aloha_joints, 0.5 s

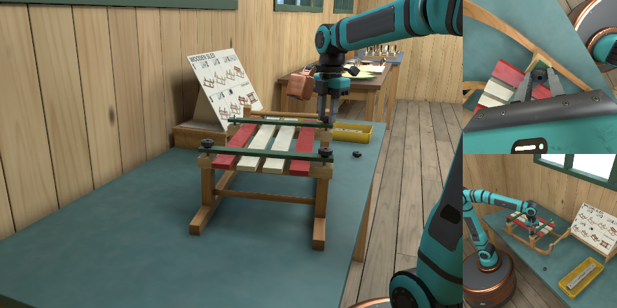R joints 55 -12 114 0 78 -108, 331 -377 197, 0 0 -100, -80 60 0, 30. Camera 275 813 482, 27 -91 -33, -96 -28 0
[0.952, -0.217, 1.996, 0.004, 1.360, -1.878, 0.27]

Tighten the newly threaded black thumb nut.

[0.953, -0.218, 1.997, 0.002, 1.360, -0.926, 0.00]
